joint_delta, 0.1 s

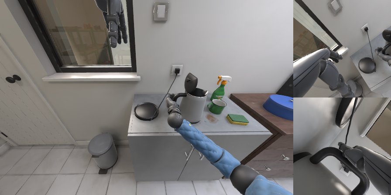R joints 43 20 -45 97 -34 -62 -23, 680 -212 116, 67 -74 -6, 74 67 -5, 0, tips 67 95 79, 26 68 111, 6 67 112, -14 63 108. L joints 139 21 -85 81 94 -98 60, 512 82 472, 0 0 -100, -100 0 0, 96, tips 17 13 122, 29 -106 123, 6 -107 125, -18 -107 121. Torso joints 325. Camera 158 -1 496, 83 -1 -56, -1 -100 0

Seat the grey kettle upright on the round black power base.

R500501500500501501500500t499501500i499493501m500491498r501491498
